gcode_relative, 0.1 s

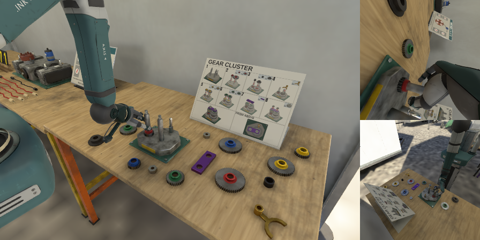R 518 145 89, 67 -32 -67, 43 90 0, 31, tips 15 15 124, 15 78 125, 6 44 74. Base. Camera 105 -408 529, 63 57 -53, 66 -75 -2

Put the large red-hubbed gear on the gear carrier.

G91 G1 X0.3 Y-0.7 Z12.1 A0.3 B0.0 C0.0 S31.2
